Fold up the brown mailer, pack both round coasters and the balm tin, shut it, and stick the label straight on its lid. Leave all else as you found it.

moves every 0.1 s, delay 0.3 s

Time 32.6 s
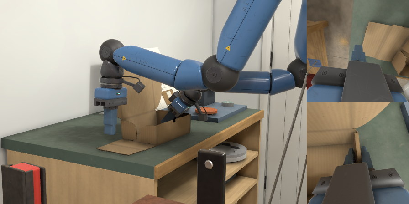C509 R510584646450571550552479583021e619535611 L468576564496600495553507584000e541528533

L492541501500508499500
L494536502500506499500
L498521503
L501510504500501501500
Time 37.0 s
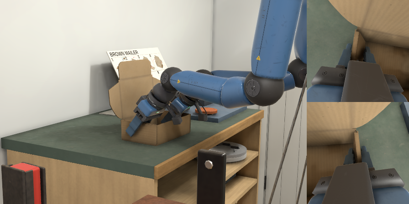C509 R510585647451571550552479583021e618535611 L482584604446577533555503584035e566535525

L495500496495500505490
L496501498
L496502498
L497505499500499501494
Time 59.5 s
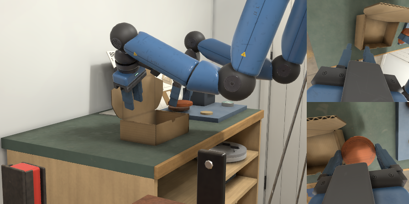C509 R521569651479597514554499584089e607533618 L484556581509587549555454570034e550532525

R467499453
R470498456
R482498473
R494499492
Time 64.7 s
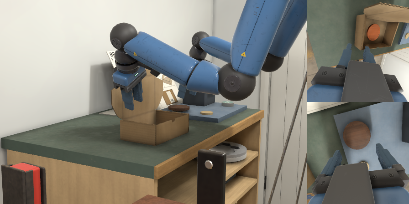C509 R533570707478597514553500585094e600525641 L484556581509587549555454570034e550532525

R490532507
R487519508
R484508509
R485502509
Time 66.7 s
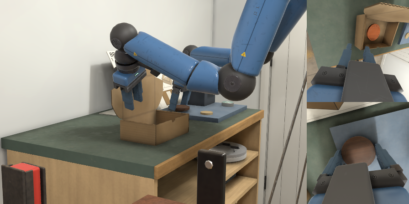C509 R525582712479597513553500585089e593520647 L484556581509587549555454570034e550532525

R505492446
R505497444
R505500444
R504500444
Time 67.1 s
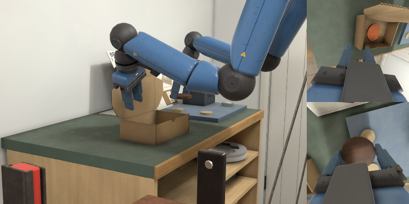C509 R526569698478597514553500585089e597525639 L484556581509587549555454570034e550532525

R501500445
R496500445
R486500447
R476499450
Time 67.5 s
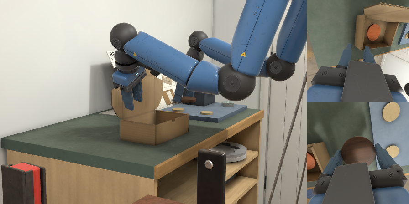C509 R528569673478597514553500585089e605531625 L484556581509587549555454570034e550532525

R470499453
R468500455
R468499455
R468499454
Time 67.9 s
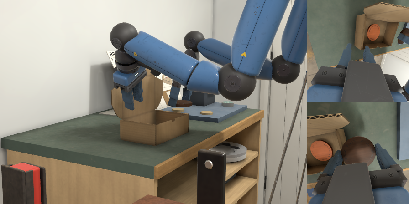C509 R520568650479597514554499584089e607533618 L484556581509587549555454570034e550532525

R468499454
R471498458
R483498475
R494499492
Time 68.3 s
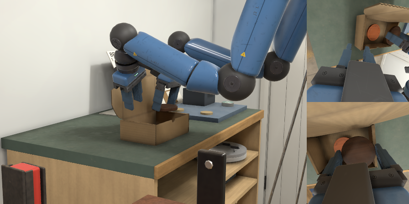C509 R508569632479597514554499584089e597530614 L484557581509587549555454570034e550532525

hold
hold
hold
hold
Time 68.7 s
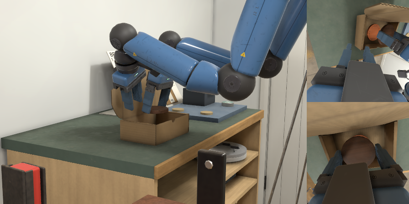C509 R499568620479597514553500585089e590528611 L484557581509586549555454570034e550532525

R500516500
R500532500
R501537500
R501534500
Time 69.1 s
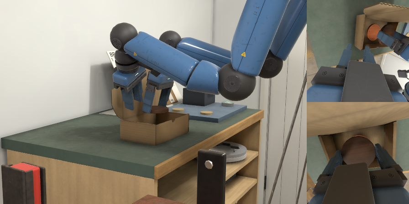C509 R499569621478597514553500585089e590528611 L484556581509587549555454570034e550532525

R501523500
R501512500
R500505500
R500502500
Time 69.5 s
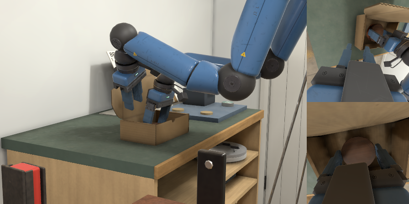C509 R499585621479597514553500585089e592528611 L484556581509587549555454570034e550532525

hold
R500502500
hold
hold
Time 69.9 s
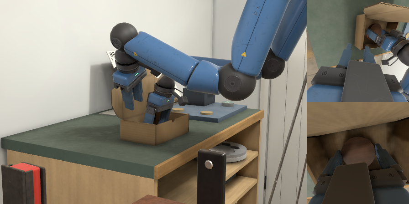C509 R499586621478597514553500585089e592528611 L484556581509587549555454570034e550532525

R500502500500501500510
hold
R500502500500500500500
hold
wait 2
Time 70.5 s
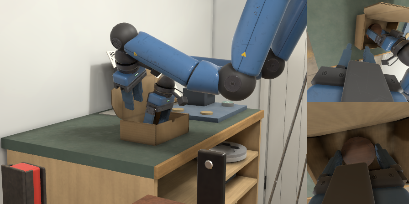C509 R499586621478597514554500584089e592528611 L484556581509587549555454570034e550532525

R500497500
R501494500
R501486500
R500475500
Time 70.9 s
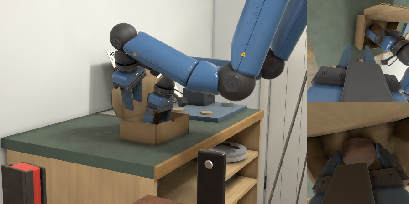C509 R499587621478597514554500584094e592528611 L484557581509587549555454570034e550532525

R500466500
R500464500
R509473512500500500492
R525488534
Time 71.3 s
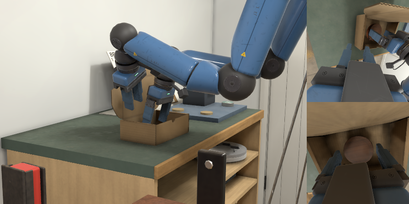C509 R499579621478597514554500584094e592528611 L484556581509587549555454570034e550532525

R536499550
R539501554
R539500554500500500492
R539500553
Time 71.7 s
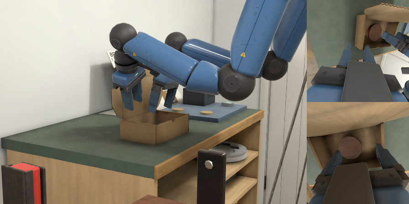C509 R507569631478597514554500584093e595530613 L484557581509586549555454570034e550532525

R539501552
R538501552
R538500553
R539500554
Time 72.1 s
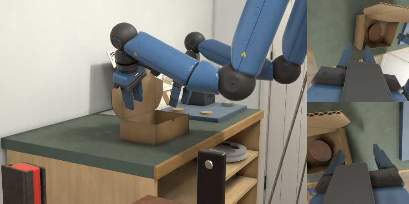C509 R524569655477597513553501585079e608533617 L484556581509586549555454570034e550532525

R539501554
R539501553
R538500553
R538501554
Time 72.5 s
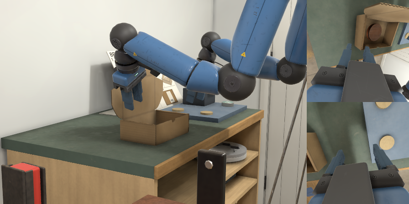C509 R541569678477597513553501585079e613534621 L484556581509586549555454570034e550532525

R538502554
R538501554
R538501554
R539502554
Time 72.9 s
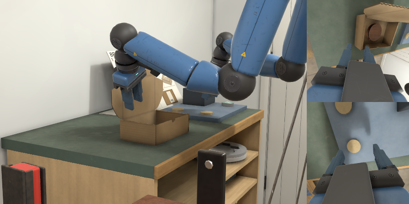C509 R556570699477597513553501585079e615533628 L484556581509586549555454570034e550532525

R539502554
R538501553
R530501541501501499500
R514500519
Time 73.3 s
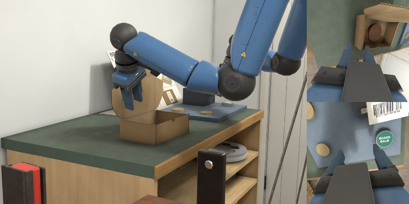C509 R575571726477597513553501585079e615529642 L484556581509586549555454570034e550532525

hold
R499499500
hold
hold
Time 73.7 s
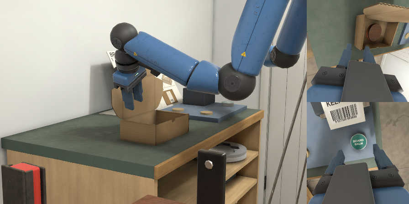C509 R585571739478597513554501584079e617523654 L484556581509587549555454570034e550532525

R497519504500500500497
R494536508
R491533508
R490521507
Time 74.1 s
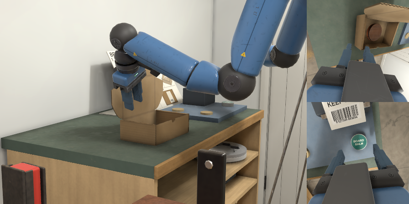C509 R585572740478597514554500584079e617523654 L484556581509586549555454570034e550532525

R494510503
hold
hold
R500499500501500500492
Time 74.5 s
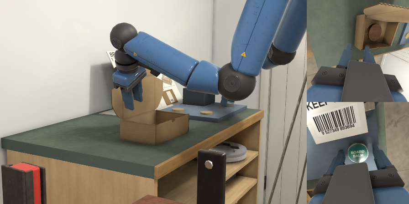C509 R581585743478597514554500584076e615521658 L484556581509587549555454570034e550532525

hold
R500500500500500500492
hold
R501500500500500500492
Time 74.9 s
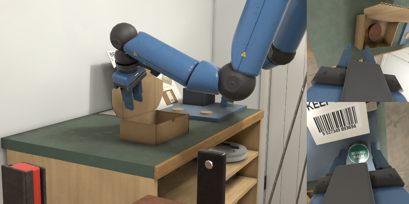C509 R581585743478597515554499584068e615521658 L484556581509586549555454570034e550532525

hold
R500500500500500500492
hold
R500500500500500500492
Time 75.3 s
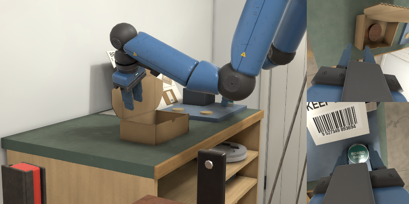C509 R581585743478597514554500584054e615521658 L484556581509587549555454570034e550532525

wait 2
R498475498
R495453492
R485459476
R474477461
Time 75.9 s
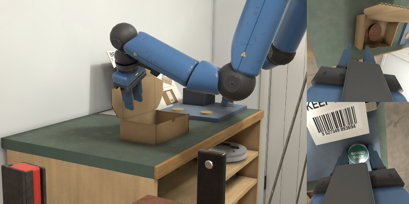C509 R581585743478597514554500584053e615521658 L484556581509587549555454570034e550532525

R468490453
R466497450
R466500450
R467500450
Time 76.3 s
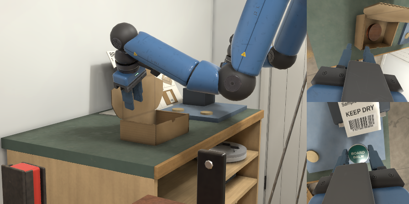C509 R575569733478596515554499584053e614525650 L484556581509587549555454570034e550532525

R467500450
R467500450
R466499450
R467499450
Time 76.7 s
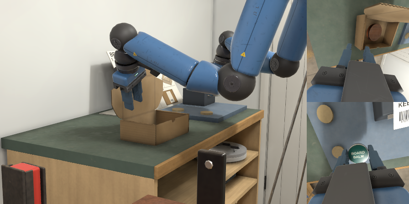C509 R560569711479597515554499584053e613531636 L484557581509587549555454570034e550532525

R467500451
R467500451
R466499451
R467499451
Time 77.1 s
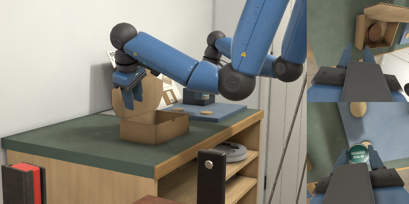C509 R547569692479597515554499584053e612533626 L484556581509587549555454570034e550532525

R467500451
R467500451
R467499450
R467499450
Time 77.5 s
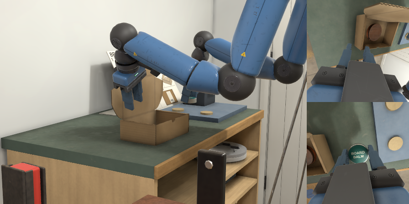C509 R530569667479597515554499584053e610533620 L484556581509587549555454570034e550532525

R467499451
R467499451
R467499451
R469499455
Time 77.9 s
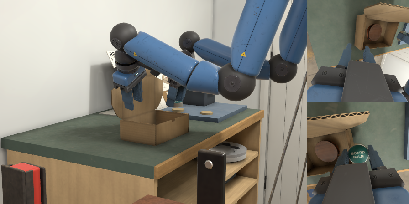C509 R516569645479597515554499584053e603532616 L484556581509587549555454570034e550532525

R481499472
R494499491
hold
hold
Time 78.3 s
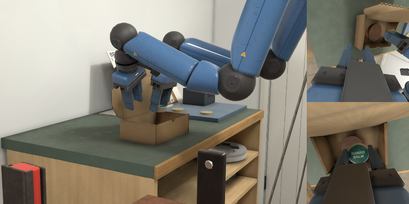C509 R503569626479597515554499584053e592528611 L484556581509587549555454570034e550532525

hold
hold
R500513500 L494494500504492492506
R500527500 L489488502508484484500
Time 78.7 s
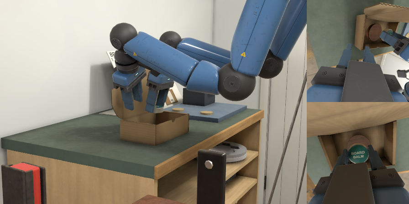C509 R500568621478597514554500584053e591528611 L484556581509587549555454570034e550532525

R500532500 L487487504509482480500
R500529500 L488487506509483479500
R501520500 L490486509508485477500
R501511500 L491487512507487475500
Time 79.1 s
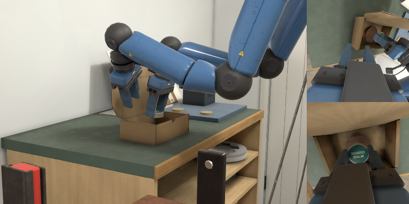C509 R500574621478597514554499584053e592528611 L482554581513582556540444573034e547531525

R500505500 L492488513507488474500
L493488514506489472500
L493489515504491470500
R500505500 L492489515503492469500
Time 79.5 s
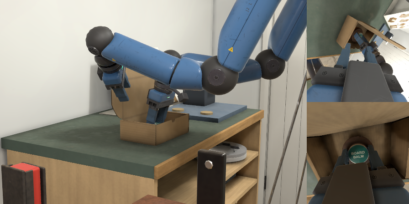C509 R500583621478596514554500584053e592528611 L477548585525567569500428570040e538527525

L493489516503492467500
L494488516502493466500
L493488515500495464500
L492488515499495462500
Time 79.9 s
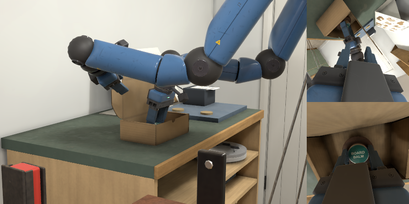C509 R500583621478596515554500584053e592528611 L474543592541547579457434561040e528522527

L492488515498496459500
L492489514498497460500
L494493508498498475500
L498499503
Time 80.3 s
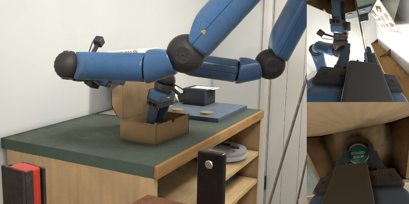C509 R500583621478596515554500584053e592528611 L472537598552519583423468555040e517514530

hold
hold
L499501500500500500500
hold
